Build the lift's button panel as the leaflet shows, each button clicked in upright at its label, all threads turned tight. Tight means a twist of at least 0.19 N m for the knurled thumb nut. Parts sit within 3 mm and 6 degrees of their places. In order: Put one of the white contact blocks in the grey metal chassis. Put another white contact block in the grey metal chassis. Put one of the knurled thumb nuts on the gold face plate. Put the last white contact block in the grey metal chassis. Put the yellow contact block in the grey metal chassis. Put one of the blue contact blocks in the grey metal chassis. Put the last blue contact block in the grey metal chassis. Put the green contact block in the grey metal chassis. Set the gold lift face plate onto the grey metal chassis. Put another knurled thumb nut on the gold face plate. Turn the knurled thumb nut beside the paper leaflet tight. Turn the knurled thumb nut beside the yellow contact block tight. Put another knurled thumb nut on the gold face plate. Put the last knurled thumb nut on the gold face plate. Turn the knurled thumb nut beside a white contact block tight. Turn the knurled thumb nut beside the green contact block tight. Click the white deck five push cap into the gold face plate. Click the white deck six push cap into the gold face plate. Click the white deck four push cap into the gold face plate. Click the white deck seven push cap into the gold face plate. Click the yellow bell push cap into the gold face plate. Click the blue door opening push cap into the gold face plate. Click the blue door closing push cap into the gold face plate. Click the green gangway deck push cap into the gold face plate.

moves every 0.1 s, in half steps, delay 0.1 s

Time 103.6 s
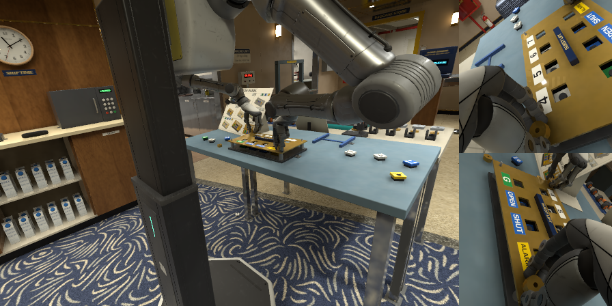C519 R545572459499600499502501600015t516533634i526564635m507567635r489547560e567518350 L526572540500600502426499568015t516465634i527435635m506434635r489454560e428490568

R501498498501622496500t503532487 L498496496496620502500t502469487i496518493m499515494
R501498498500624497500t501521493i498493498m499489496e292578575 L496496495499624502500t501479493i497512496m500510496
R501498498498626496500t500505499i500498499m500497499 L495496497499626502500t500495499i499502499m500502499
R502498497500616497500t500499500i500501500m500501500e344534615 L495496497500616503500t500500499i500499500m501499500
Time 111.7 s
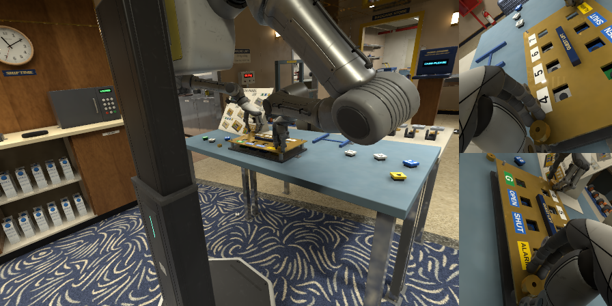C519 R545572459502600500480500598031t515527634i525574635m507575635r489543571e562520349 L525572540498600499413499550031t515473634i526426636m506426635r489457571e424494566

R502498497498378503500 L498498496502376497500
R504498498498376503500e650366651 L498500499502372497500
R506498499498376503500e603394662 L497500500504372498500
R503498500496374502500 L498500499504372501500
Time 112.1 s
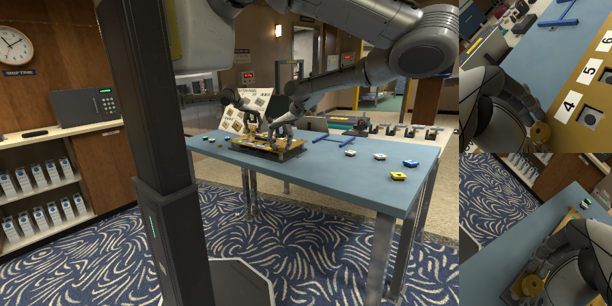C519 R545572459502600501413501549031t515527634i526574635m507575635r489543571e598494370 L525572540499600498406499466031t515473634i526426636m506426635r489457571e413521540

R500498500496372502500t500499500 L500498497504372501500i500501500
R498496499496372502500t500502500i500497500m500497500 L498498496503374502500t500497501i500505500m500503501
R497496500497372500500t501506500i500494500m500494500 L498498496503374502500t501494501i500508500m500506501e630544376
R497496500496394499500t501509500i500491500m500491500 L499500494505394503500t501491500m500509500
